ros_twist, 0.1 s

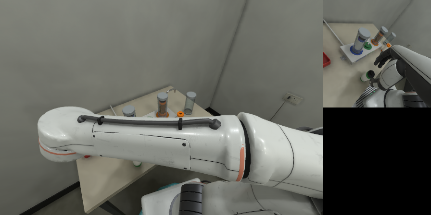R 308 176 162, 1 1 -100, 65 -76 -1, 55, tips 21 28 177, 34 105 178, 9 105 178, -14 57 94, -30 55 85. Camera 20 133 609, 72 -21 -67, -28 -96 0

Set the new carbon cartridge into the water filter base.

twist: {linear: {x: -0.001, y: -0.001, z: -0.019}, angular: {x: 0.00, y: 0.00, z: 0.00}}
gripper: {position: 0.055}
thumb: {thumb_x: 0.000, thumb_y: 0.000, thumb_z: 0.000}
index: {index_x: 0.000, index_y: 0.000, index_z: 0.000}
middle: {middle_x: 0.000, middle_y: 0.000, middle_z: 0.000}
ring: {ring_x: 0.000, ring_y: 0.000, ring_z: 0.000}
little: {little_x: 0.000, little_y: 0.000, little_z: 0.000}
